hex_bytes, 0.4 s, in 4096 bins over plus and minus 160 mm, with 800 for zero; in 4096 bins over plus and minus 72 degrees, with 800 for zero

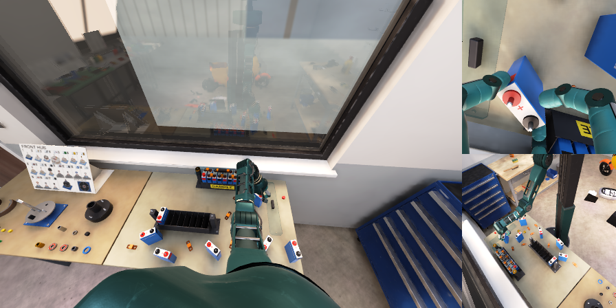R 133 774 424, 0 100 0, -96 0 26, 51, tips 0 -45 152, 8 5 141, -40 23 152. Base. Head 34 46. Camera 1731, 0 72 70, 100 0 0

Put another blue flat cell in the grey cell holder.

8007FB7DE800800800C5B80082B7F981A80C82281E7E97EF800800800800800
